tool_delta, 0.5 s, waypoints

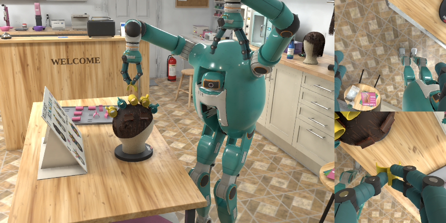R -158 413 1565, -5 100 0, -94 -5 35, 1, tips 0 -11 145, 12 8 147, -12 8 146. L 234 226 1284, 0 100 0, -73 0 68, 126, tips 0 75 145, 12 -74 147, -12 -74 147. Base. Camera 722, 1 34 94, 100 -2 0

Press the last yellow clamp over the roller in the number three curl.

R607444461498501430499t500510496i500491496m500493496 L500500500 B500500500
